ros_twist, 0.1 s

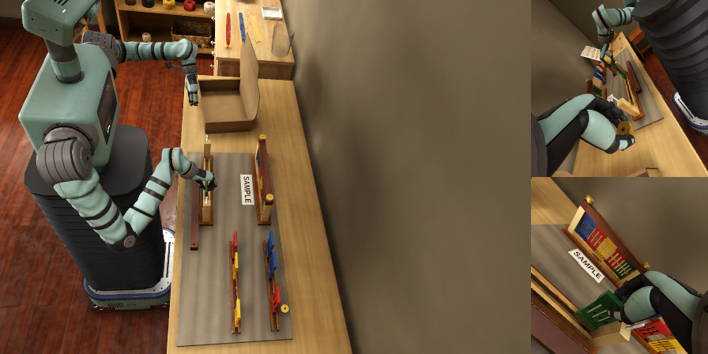R 362 -50 966, 7 -1 -100, 100 -1 7, 5, tips 13 31 105, 19 48 106, 6 49 105. L 297 352 1030, 0 0 -100, -35 94 0, 20, tips 13 -23 104, 20 -55 105, 5 -56 105. Base. Camera 353 -841 2058, 17 60 -78, 99 -9 14

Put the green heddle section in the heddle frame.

right_twist: {linear: {x: 0.000, y: -0.024, z: -0.051}, angular: {x: 0.00, y: 0.00, z: 0.00}}
right_gripper: {position: 0.000}
right_thumb: {thumb_x: 0.000, thumb_y: 0.000, thumb_z: 0.000}
right_index: {index_x: 0.000, index_y: 0.000, index_z: 0.000}
right_middle: {middle_x: 0.000, middle_y: 0.000, middle_z: 0.000}
left_twist: {linear: {x: 0.004, y: 0.000, z: -0.001}, angular: {x: 0.00, y: 0.00, z: 0.00}}
left_gripper: {position: 0.005}
left_thumb: {thumb_x: 0.000, thumb_y: 0.000, thumb_z: 0.000}
left_index: {index_x: 0.000, index_y: 0.000, index_z: 0.000}
left_middle: {middle_x: 0.000, middle_y: 0.000, middle_z: 0.000}
cmd_vel: {linear: {x: 0.000, y: 0.000}, angular: {z: 0.00}}
